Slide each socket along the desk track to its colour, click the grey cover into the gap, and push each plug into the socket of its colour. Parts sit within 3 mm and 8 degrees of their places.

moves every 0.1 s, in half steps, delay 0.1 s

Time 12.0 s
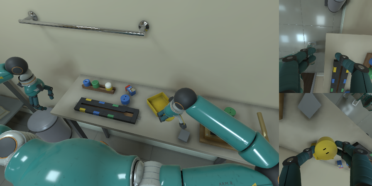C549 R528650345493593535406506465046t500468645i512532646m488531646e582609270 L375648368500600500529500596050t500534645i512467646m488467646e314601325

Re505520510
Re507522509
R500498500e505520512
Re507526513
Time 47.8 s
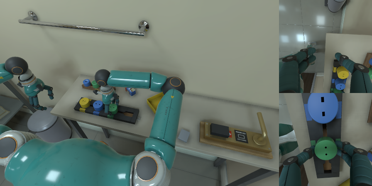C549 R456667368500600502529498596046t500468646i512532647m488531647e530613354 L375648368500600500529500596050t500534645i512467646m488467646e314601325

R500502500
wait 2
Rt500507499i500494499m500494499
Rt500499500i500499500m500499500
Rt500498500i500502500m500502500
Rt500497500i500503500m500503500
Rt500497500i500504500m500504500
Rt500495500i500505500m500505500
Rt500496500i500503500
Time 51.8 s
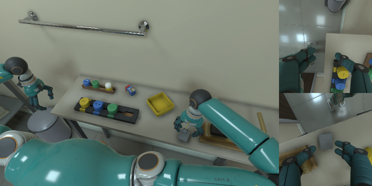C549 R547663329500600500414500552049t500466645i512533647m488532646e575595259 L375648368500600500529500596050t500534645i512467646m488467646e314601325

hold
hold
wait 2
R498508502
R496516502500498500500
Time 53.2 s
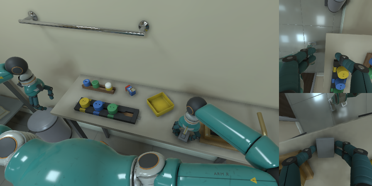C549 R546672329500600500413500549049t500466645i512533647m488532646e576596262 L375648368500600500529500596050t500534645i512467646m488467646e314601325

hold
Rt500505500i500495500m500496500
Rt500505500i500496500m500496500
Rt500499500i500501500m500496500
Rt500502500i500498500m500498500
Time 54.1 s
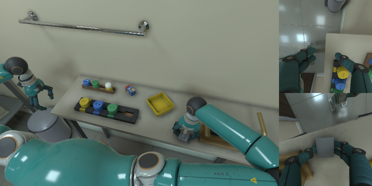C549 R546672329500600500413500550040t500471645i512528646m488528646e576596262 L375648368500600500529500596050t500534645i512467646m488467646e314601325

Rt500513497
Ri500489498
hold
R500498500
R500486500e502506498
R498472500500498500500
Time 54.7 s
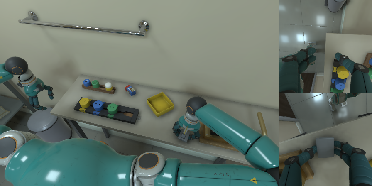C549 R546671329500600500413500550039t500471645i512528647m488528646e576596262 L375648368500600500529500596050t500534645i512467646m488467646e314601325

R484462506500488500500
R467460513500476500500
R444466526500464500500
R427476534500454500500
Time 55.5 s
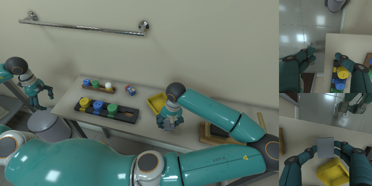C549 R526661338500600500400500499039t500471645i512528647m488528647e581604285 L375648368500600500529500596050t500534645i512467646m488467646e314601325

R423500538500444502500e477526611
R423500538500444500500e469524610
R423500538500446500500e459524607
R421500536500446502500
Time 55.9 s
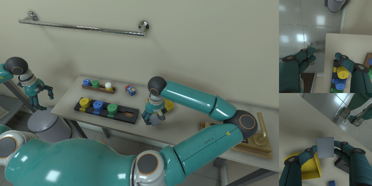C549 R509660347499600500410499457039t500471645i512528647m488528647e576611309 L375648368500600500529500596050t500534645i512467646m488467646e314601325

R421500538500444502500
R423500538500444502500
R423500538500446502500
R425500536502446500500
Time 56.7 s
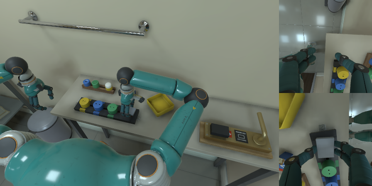C549 R479662361499600499467498405039t500471645i512528647m488528647e550619344 L375648368500600500529500596050t500534645i512467646m488467646e314601325

R494514503500492500500
R498504500
R500500500
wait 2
R500506502500498500500
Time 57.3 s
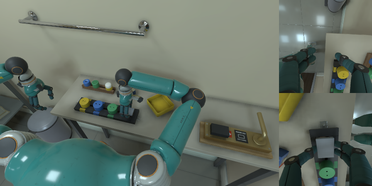C549 R478664362499600499471498404039t500471645i512528647m488528647e550621344 L375648368500600500529500596050t500534645i512467646m488467646e314601325

R498514504500498498500e496500502
R498516502500498498500
R500514500
R500516500
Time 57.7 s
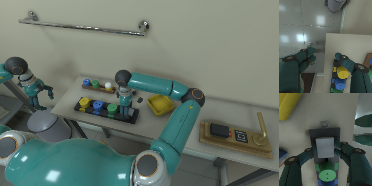C549 R478666362500600498472498404039t500471645i512528647m488528647e549621344 L375648368500600500529500596050t500534645i512467646m488467646e314601325

R500516500
R500512500
hold
hold
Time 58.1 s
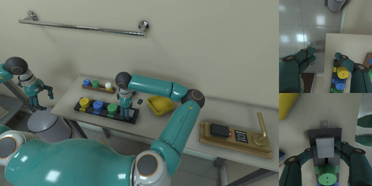C549 R478668362500600499472499404039t500472645i512528647m488528647e550622344 L375648368500600500529500596050t500534645i512467646m488467646e314601325

hold
hold
Rt500506499i500494499m500494499
Rt500501500i500499500m500499500
Rt500498500i500502500m500502500
Rt500497500i500503500m500503500
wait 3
Rt500497500i500502500m500502500
hold
Rt500497501i500503501
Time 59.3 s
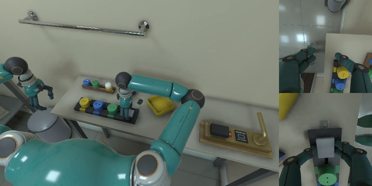C549 R478668362500600499472499404043t500470644i512530646m488530646e550622344 L375648368500600500529500596050t500534645i512467646m488467646e314601325

Rt500497501
R500500500
R500494500
R500486500t500507501i500492500m500492500
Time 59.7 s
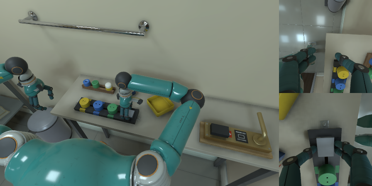C549 R478668362500600499472498404047t500468645i512532647m488532646e550622344 L375648368500600500529500596050t500534645i512467646m488467646e314601325

R502480498t500511500i500487499m500488500
R502482498502500500500t500512500i500487499m500488500
R502490498t500501499
R500494498t500506498i500496499m500497499
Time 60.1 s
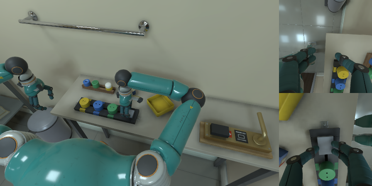C549 R478665362500600499472499404028t500476646i512521647m488521647e550621344 L375648368500600500529500596050t500534645i512467646m488467646e314601325

R500494500502500500500t500508498i500495499m500496499
Rt500503500i500497500m500497500
Rt500502501m500497501
R500502500t500498501i500501500m500501500
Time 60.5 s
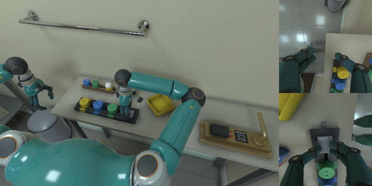C549 R478664362500600500472500404019t500481644i512517646m488518646e550620344 L375648368500600500529500596050t500534645i512467646m488467646e314601325

Rt500505499i500496499m500497499
R500504500t500502500i500499500m500499500
Rt500502500i500498500m500497500
R500504500t500506498i500495499m500494499
R500506500t500501500i500499500m500499500
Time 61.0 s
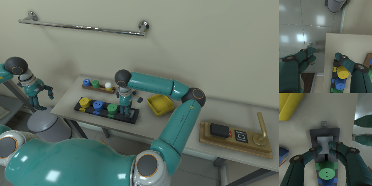C549 R478664362500600500472500404015t500483645i512515646m488515646e550620344 L375648368500600500529500596050t500534645i512467646m488467646e314601325

R500510500t500505499i500497499m500497499
R500512500t500497502i500503501m500503501
R500514500
R500520500t500496502i500504502m500504502
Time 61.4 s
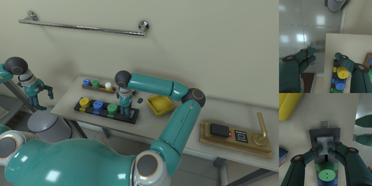C549 R478665362500600501472500404010t500486644i512513645m488513645e550621344 L375648368500600500529500596050t500534645i512467646m488467646e314601325

R500524500i500505502
R500526500t500495502m500504502
R500528500t500494502i500506502m500505502
Rt500493503i500506503
Ri500507503m500506503
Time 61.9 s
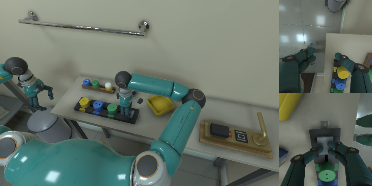C549 R478666362500600501472501404010t500486644i512513645m488513645e550621344 L375648368500600500529500596050t500534645i512467646m488467646e314601325

Rt500492503
Rt500492504i500508504m500507504
R500530500t500491504i500509504m500508504
R500532500i500510504
R500536500t500490504i500510504m500509504
R500538500t500489504i500511504
Rt500489505i500512505m500510504
R500534500t500488505
R500524500i500513505m500511505
R500508500t500487505i500513505
R500500498t500486505i500514505m500512505
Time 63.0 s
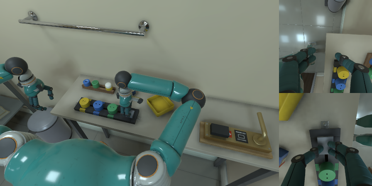C549 R478665362500600501472501404011t500485645i512514646m488514646e550621344 L375648368500600500529500596050t500534645i512467646m488467646e314601325

R500502498t500488503m500510503
Rt500502499
Rt500508497i500506501m500505500
Rt500509497i500504501m500503500
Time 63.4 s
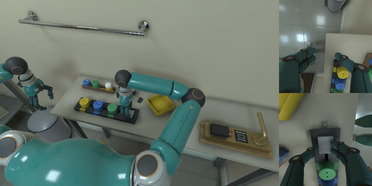C549 R478665362500600501472500404029t500475649i512521649m488521649e550621344 L375648368500600500529500596050t500534645i512467646m488467646e314601325

R500498498t500506497i500503500m500502499 L506502503
R500486498i500502500m500500499 L521502508
R501474506500498502500t500494499i500505498m500503498 L540502518
R505468514501496506500t500485500i500510497m500510498 L561502526
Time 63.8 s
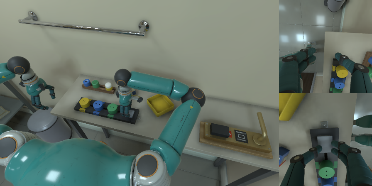C549 R478662362500600500473500404023t500483645i512523649m488523648e549620344 L378648370500600500529500596050t500534645i512467646m488467646e315600327

R508472521503490514500t500477501i500517498m500518499 L580504534502500500500e548470574
R511484525506482521500t500473500i500523499m500524499 L593504541
R511496531507476527500t500476500i500522500m500523500 L597502546
R514502535505474530500 L596504550502500500500
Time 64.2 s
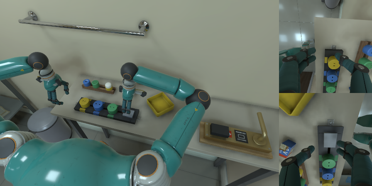C549 R479657367487599502483500402066t500458646i512541647m488541647e553619341 L396648377500600501529499596050t500534645i512467646m488467646e326594343

R514502537503476530500i500508499 L594502553504500498500e582482570
R512500539501476530500e526526477 L594502555e583484562
R512502535501476528500 L590500557e588488557
R511502531500480524500 L589500561504500500500
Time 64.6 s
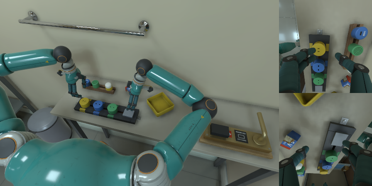C549 R481657375465594499501500400089t500447646i512552647m488553647e560626336 L417649389501600502529498596050t500534645i512467646m488467646e344590359

R507502525500484518500 L587502563
R504502518499490512500 L587502563
R503502510499494508500 L581500562504500498500
L572500555
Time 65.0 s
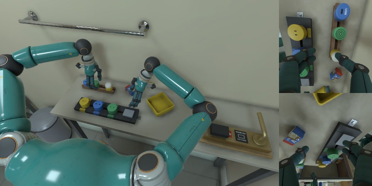C549 R482658379454589494512500401089t500446646i512553646m488553647e561630334 L436649403501600503529497596050t500534645i512467646m488467646e365590370

L554508541
L533518525
L513518513
L502510504
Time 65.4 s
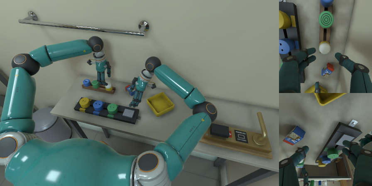C549 R483658380453588494513500401089t500446646i512553646m488553647e561631334 L447651411501600504529496596050t500534645i512467646m488467646e378593374

hold
hold
L500500500
R500500500
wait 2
L500510500
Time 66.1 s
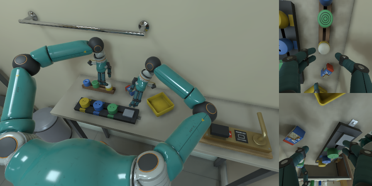C549 R483658380453588494513500401089t500446646i512553646m488553647e561631334 L447652411502600505529495596050t500534645i512467646m488467646e379593374

L500520498
L500534498
L500542498
L500544498
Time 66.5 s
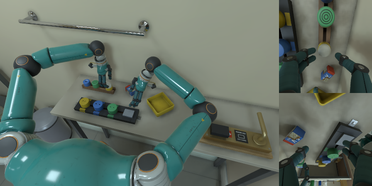C549 R483658380453588494513500401089t500446646i512553646m488553647e561631334 L447657411502600505529495596050t500534645i512467646m488467646e378595375

L500542500
L500534500e500506502
L500526500e500502500
Le498502500
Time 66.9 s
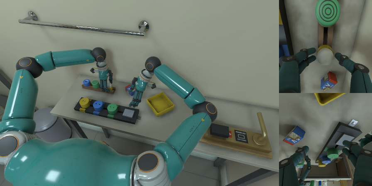C549 R483657380453588494513500401089t500446646i512553646m488553647e561631334 L447665410502600505529495596050t500534645i512467646m488467646e378598376

hold
hold
Lt500496500i500504500m500504500
L500502500t500495500
Li500505500m500505500
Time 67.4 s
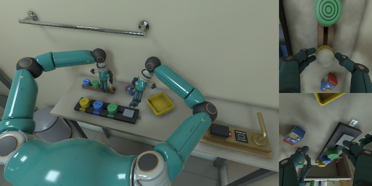C549 R483658380453588494513500401089t500446646i512553646m488553647e561630334 L447667410502600505529495596050t500534645i512467646m488467646e378599376

Lt500495500i500504500m500504500
Lt500495500i500505500m500505500
Lt500495500
Lt500501500i500499500m500504500
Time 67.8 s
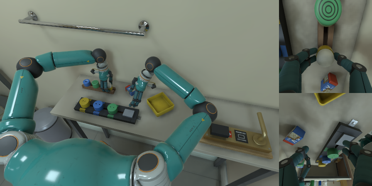C549 R483658380453588494513500401089t500446646i512553646m488553647e561630334 L447667410502600505529495596039t500528646i512471647m488473646e378599376

Lt500497499i500502500m500501500
Lt500494498i500504499m500503499
Lt500491498i500506499m500504499
Lt500493498i500505499m500504499
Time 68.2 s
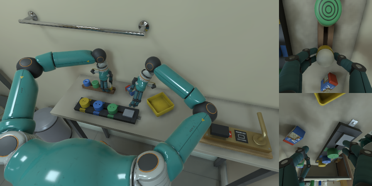C549 R483658380453588494513500401089t500446646i512553646m488553647e561630334 L447667410502600505529495596038t500527645i512472647m488473646e378599376

Lt500494499
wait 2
L500486500
L500472500
L498450498
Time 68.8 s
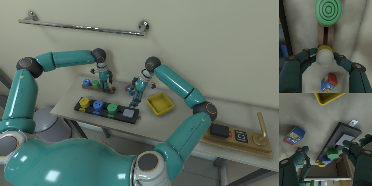C549 R483658380453588494513500401089t500446646i512553646m488553647e561630334 L447666410502600505529495596038t500527645i512472647m488473646e378598376

L491438491
L471440471
L447452451
L433472438
